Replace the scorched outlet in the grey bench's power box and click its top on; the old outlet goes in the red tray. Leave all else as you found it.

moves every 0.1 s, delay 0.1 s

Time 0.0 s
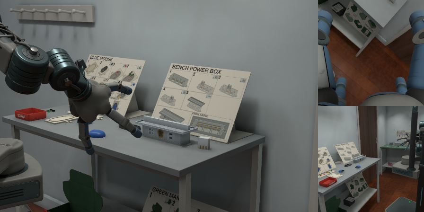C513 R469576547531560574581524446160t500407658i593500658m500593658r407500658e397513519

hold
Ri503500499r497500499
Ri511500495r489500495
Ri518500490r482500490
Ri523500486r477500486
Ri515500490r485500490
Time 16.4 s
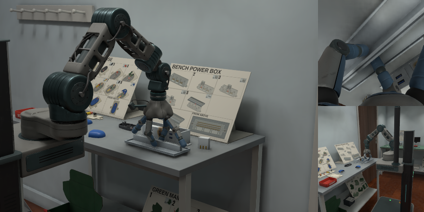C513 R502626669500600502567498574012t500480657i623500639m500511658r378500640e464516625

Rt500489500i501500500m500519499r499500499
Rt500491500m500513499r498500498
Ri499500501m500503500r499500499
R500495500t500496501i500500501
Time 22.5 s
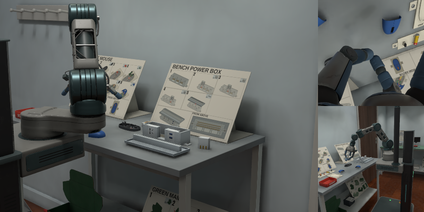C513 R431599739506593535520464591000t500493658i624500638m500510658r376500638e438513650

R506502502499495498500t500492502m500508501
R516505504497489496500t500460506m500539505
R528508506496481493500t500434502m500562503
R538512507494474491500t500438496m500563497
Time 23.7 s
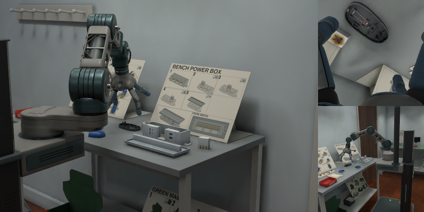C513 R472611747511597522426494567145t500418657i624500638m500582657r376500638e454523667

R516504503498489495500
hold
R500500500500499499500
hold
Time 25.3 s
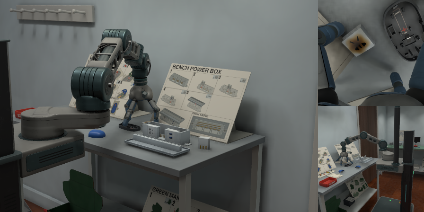C513 R484627753504600506416500555125t500428657i624500638m500573658r376500638e463537684

R500506499
R500502500
hold
Rt500509500m500492500
Rt500513500m500489500
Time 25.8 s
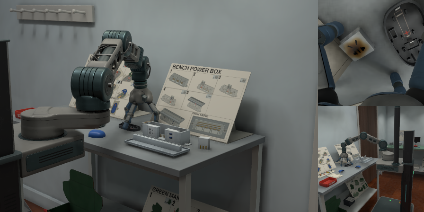C513 R484629753504600506417500555126t500428657i624500638m500573658r376500638e464537684

Rt500513500m500488500
Rt500513500m500488500
Rt500513500m500488500
Rt500513500m500488500
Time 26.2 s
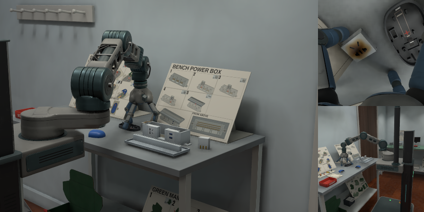C513 R484629753504600506417500555104t500440657i624500638m500563657r376500638e463537684

Rt500512500m500488500
Rt500512500m500488500
Rt500511500m500488500
Rt500504500m500488500
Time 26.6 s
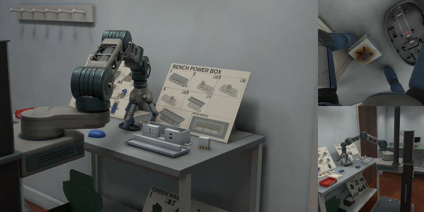C513 R484629753504600506417500555075t500456657i624500638m500550658r376500638e463537684

Rt500504500m500490500
Ri499500501m500497499r501500501
Rt500504500i498500502m500498499r502500502
Ri497500503r503500503
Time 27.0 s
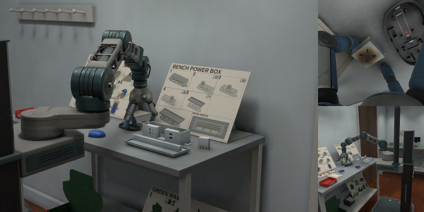C513 R484629753504600507417500555063t500460657i624500638m500542657r376500638e464537684

Rr503500503
Rt500502500i498500502m500499500
hold
R499503501500500501500i499500501r501500501
hold
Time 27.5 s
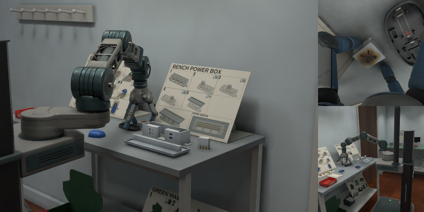C513 R484629752504600506417500555060t500462657i620500642m500541657r380500642e463537684

hold
Rt500502500
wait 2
R499501500m500499500
R499500500
Rt500502500
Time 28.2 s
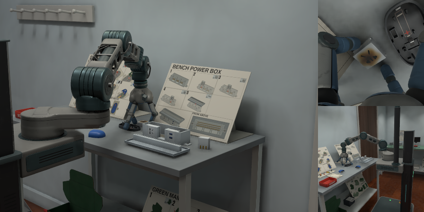C513 R484629753504600506417500555059t500463657i620500642m500541657r380500642e463537684

R499500500m500499500
hold
Rt500501500m500499500
Rt500501500m500499500
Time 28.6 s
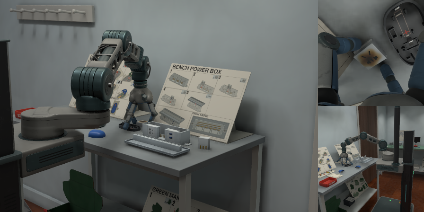C513 R484629753504600506417500555056t500464657i620500642m500540657r380500642e463537684

hold
Rt500501500m500499500
Rt500501500
Rt500501500m500499500
Rt500501500
Rt500501500m500499500
Rt500501500
Rt500501500
Rm500499500
Rt500501500
hold
Rt500501500
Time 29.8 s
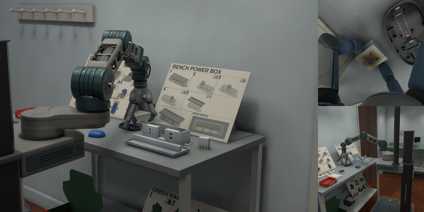C513 R484629753504600506417500555050t500467657i620500642m500537656r380500642e464537684

Rm500499500
hold
hold
Rt500501500
hold
hold
Rm500499500
hold
hold
Rt500501500
hold
hold
hold
Rm500499500
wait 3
Rt500501500
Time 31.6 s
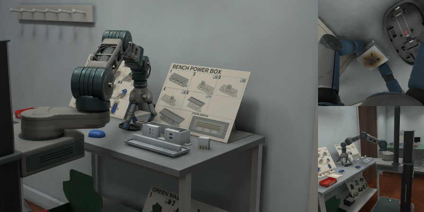C513 R484629753504600506417500555045t500470657i620500642m500534656r380500642e464537684

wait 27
R500499500
R500497500
R499494500
hold
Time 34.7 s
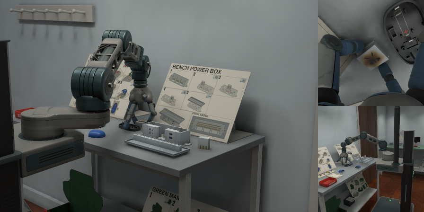C513 R484628753504600506417500555045t500470657i620500642m500534656r380500642e463537684

Rt500503501i504500496m500498501r496500496
hold
Rt500504500m500498501
Rt500505500m500496501
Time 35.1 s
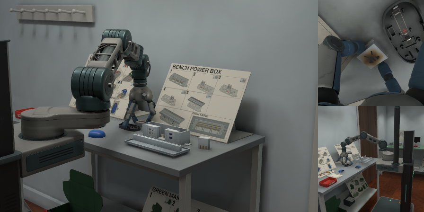C513 R484627753504600506417500555040t500473658i623500639m500533657r377500639e463536684

Rt500505500m500496500
Rt500505500m500495500
Rt500500499m500499500
R499501501500502500500t500499500m500500499
R498501503500503500500t500498500m500501500
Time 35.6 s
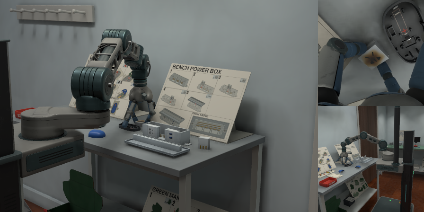C513 R484627753504600506417500555037t500476658i624500638m500531658r376500639e463536684

R498503502t500497500m500504500
R499505501t500495500m500506500
R500505500t500482499m500513500
R500505500t500498500m500494500
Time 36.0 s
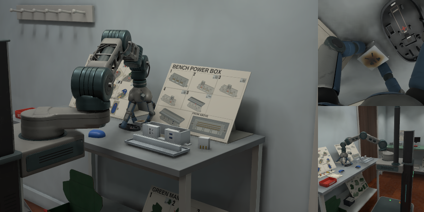C513 R483628753504600506418500557043t500472658i624500638m500534658r376500639e463537685

Rt500499500m500494500
R500504499t500499500m500494500
R500505499499500500500t500497500m500494500
Rm500494500
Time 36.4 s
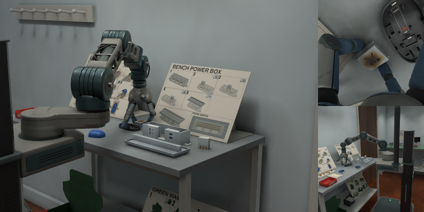C513 R483629754504600506418499557048t500466657i624500638m500533658r376500639e463537685

hold
Rm500494500
Rm500494499
Rm500494499
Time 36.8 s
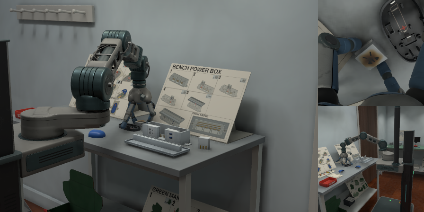C513 R482629754504600506418499557045t500464657i624500638m500528658r376500639e463537685

Rm500495500
R501503499t500501500m500497499
R501501499i498500502r502500501
R501500499t500503500i497500503r503500502
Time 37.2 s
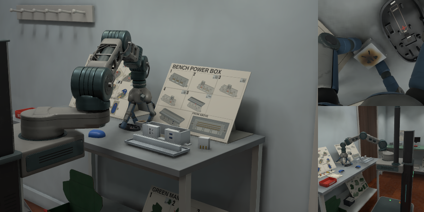C513 R483629754504600506418500557042t500465657i624500639m500526657r377500639e463537685

Rm500497499r504500503
Ri498500502r504500504
hold
Ri499500501r504500503
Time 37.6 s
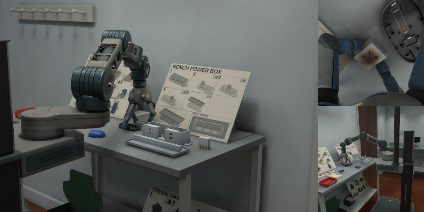C513 R483629753504600505418500558041t500466658i621500641m500526657r381500642e463537685

Rr501500501
hold
Rr501500501
Rt500502499r500500499
Rr498500498
R500499500r499500499
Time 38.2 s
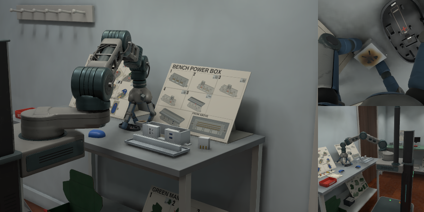C513 R483629753504600505418500557041t500466657i620500642m500526657r383500644e463537685

R500498500r502500501
R499492500
R498486499
R494479498
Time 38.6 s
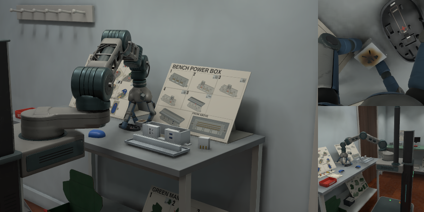C513 R483627753504600505418500557041t500466657i620500642m500526657r384500645e462535684

R489474496
R485471494m500498500
R483469494t500503501i504500496m500497501r491500493
R479470495501501500500
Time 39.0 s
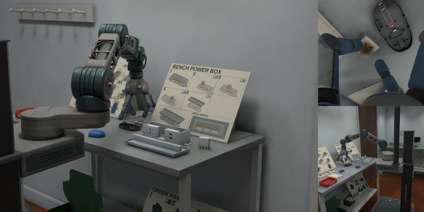C513 R479617752504600506418500557036t500467657i620500642m500523657r385500645e460530681

R473471498502502501500t500504501m500496501
R465476502504503502500t500505500m500495500e487488487
R465483505505504502500t500506500m500495500e487491488
R479492504t500506500m500495500e492495493
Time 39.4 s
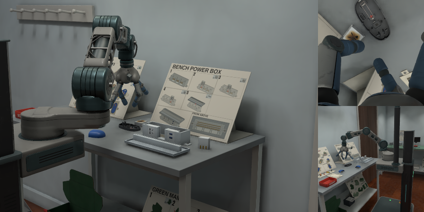C513 R465604752503599510420496560026t500473658i624500638m500518658r376500638e454522675

R493498501t500506500m500495500e498501500
R500500501500500500500t500506500m500495500e500502500
Rt500506500m500494500
Rt500506500m500495500
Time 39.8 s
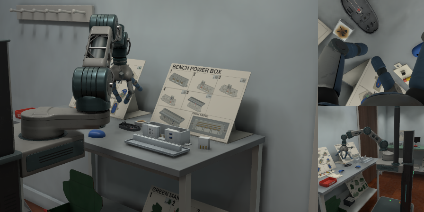C513 R462603752503599512421495561013t500480658i624500638m500512658r376500638e453522674

Rt500506500m500494500
R500500500t500506500
R505503500499500500500t500491500m500516500
R514509501498499500500t500477500m500529500
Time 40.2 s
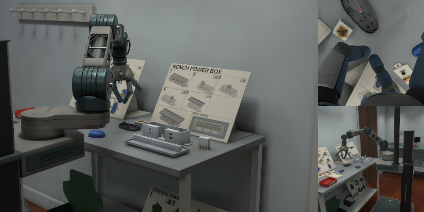C513 R462603752503599512421495561001t500487658i624500638m500507658r376500638e453522674

R524517502497497501500t500474499m500531499
R530522503496496501500m500521499
R531524503495497500500
R529525502495497500500
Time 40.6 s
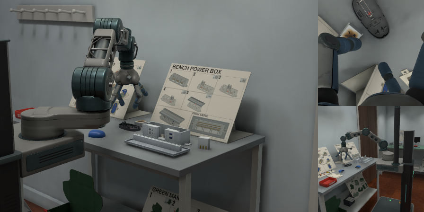C513 R470609753502600508419497559055t500462657i624500638m500536658r376500638e457527679

R524524501497497500500
R517523500498498500500
R510521500
R505519500
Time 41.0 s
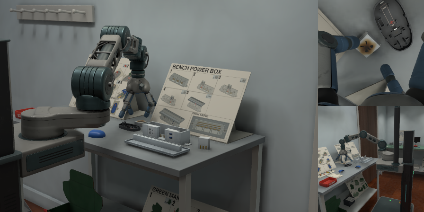C513 R481619753501600502417500556061t500460657i624500638m500540657r376500638e462534685

R503517499
R502515498500500500500
R500511499t500504500m500495500
hold
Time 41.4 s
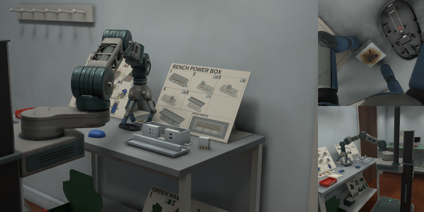C513 R482628753501600502417500556061t500460657i624500638m500540657r376500638e464537687

R500501500t500504500m500495500
R500500500t500504500m500495500
Rt500504500m500495500
Rt500504500m500495500
